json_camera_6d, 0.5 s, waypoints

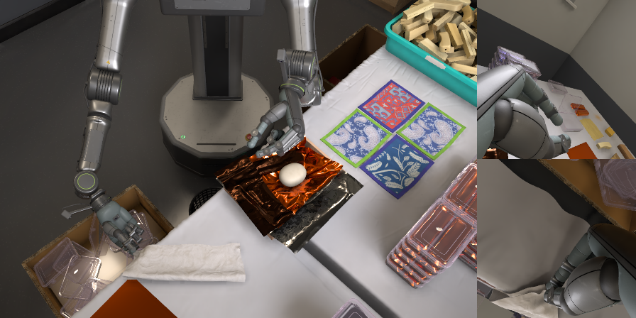R -302 260 1166, 67 42 -60, 18 70 69, 0, tips 18 46 149, 21 60 149, 7 52 84, -11 48 75, -25 47 68. L 45 -27 947, -76 64 -3, -58 -66 47, 5, tips 18 -39 148, 18 -73 149, 8 -52 88, -12 -48 78, -26 -46 71. Camera 1842, 2 -55 -84
{"right": {"position": [-0.302, 0.260, 1.166], "rotation": [-0.715, 0.578, -0.393, 0.183, 0.698, 0.692], "gripper": 0.000, "thumb": [0.018, 0.046, 0.149], "index": [0.021, 0.060, 0.149], "middle": [0.007, 0.052, 0.084], "ring": [-0.011, 0.048, 0.075], "little": [-0.025, 0.047, 0.068]}, "left": {"position": [0.045, -0.027, 0.947], "rotation": [-0.283, -0.382, -0.880, -0.579, -0.663, 0.474], "gripper": 0.005, "thumb": [0.018, -0.039, 0.148], "index": [0.018, -0.073, 0.149], "middle": [0.008, -0.052, 0.088], "ring": [-0.012, -0.048, 0.078], "little": [-0.026, -0.046, 0.071]}}

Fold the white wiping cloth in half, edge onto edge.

{"right": {"position": [-0.302, 0.258, 1.166], "rotation": [-0.715, 0.578, -0.393, 0.184, 0.698, 0.693], "gripper": 0.000, "thumb": [0.019, 0.065, 0.143], "index": [0.023, 0.045, 0.143], "middle": [0.007, 0.052, 0.078], "ring": [-0.011, 0.049, 0.070], "little": [-0.025, 0.048, 0.063]}, "left": {"position": [0.045, -0.027, 0.947], "rotation": [-0.283, -0.382, -0.880, -0.579, -0.663, 0.474], "gripper": 0.005, "thumb": [0.018, -0.039, 0.148], "index": [0.018, -0.073, 0.150], "middle": [0.007, -0.052, 0.088], "ring": [-0.012, -0.048, 0.079], "little": [-0.025, -0.046, 0.071]}}
